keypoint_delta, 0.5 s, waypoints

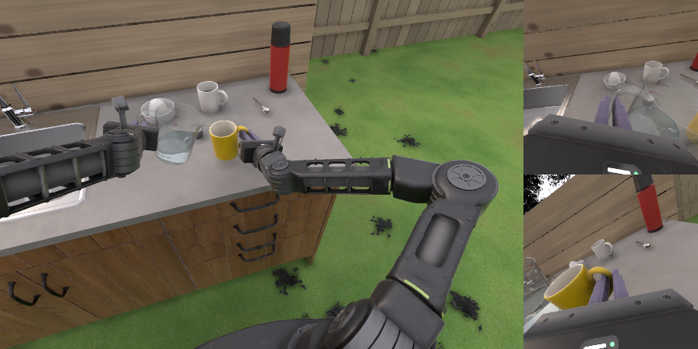R -49 538 637, -38 26 89, 91 26 32, 11. L -331 458 577, -26 44 86, 94 30 13, 10. Camera 631, 0 75 66, 100 0 0

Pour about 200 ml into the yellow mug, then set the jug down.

R492500480521503510500498500 L510485497488497499507500503
